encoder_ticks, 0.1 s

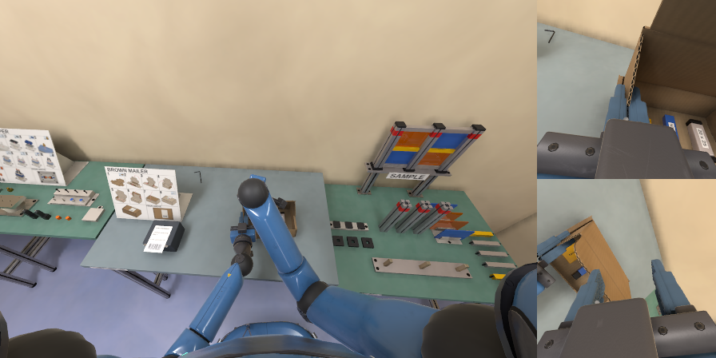R joints -36 18 116 -23 -99 -49, 550 18 300, 64 0 -77, 74 -27 62, 62. L joints -29 -9 91 -77 -30 84, 553 77 117, 97 1 -22, 2 -100 3, 6. Torso joints 796. Base. Camera 108 -3 869, 65 -3 -76, -5 -100 0
1642,2254,3367,1792,921,1490,62,1718,1951,3082,1166,1709,3008,6,796,0,0,2048

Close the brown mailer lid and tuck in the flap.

1651,2254,3342,1799,947,1320,62,1719,1953,3079,1168,1709,3007,0,796,0,0,2048
